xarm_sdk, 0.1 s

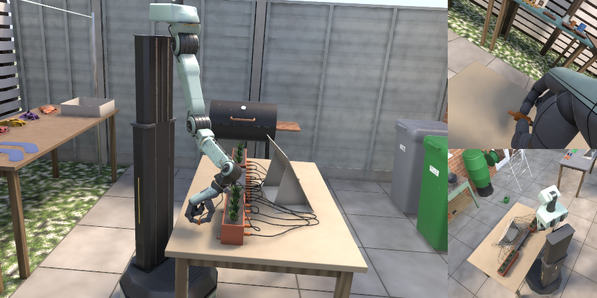R 437 -351 37, 7 -13 -99, -88 -47 0, 1, tips 22 42 128, 26 69 131, 8 54 76, -13 52 67. Base. Camera 1224 -1509 803, -49 82 -30, 85 52 5
arm.set_servo_cartesian([437.3, -350.6, 36.6, -179.9, -8.7, -62.2])
arm.set_gripper_position(4)
arm.move_thumb(21.9, 41.8, 127.9)
arm.move_index(25.6, 68.6, 130.7)
arm.move_middle(7.9, 54.2, 75.6)
arm.move_ring(-13.4, 51.9, 67.3)
base.move(0.0, 0.0, 0.0)

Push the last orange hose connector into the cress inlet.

arm.set_servo_cartesian([437.4, -350.7, 30.5, -179.9, -8.8, -62.2])
arm.set_gripper_position(0)
arm.move_thumb(22.5, 49.1, 125.1)
arm.move_index(26.0, 61.3, 126.6)
arm.move_middle(7.9, 54.0, 75.7)
arm.move_ring(-13.4, 52.3, 67.2)
base.move(-0.1, 0.0, 0.0)
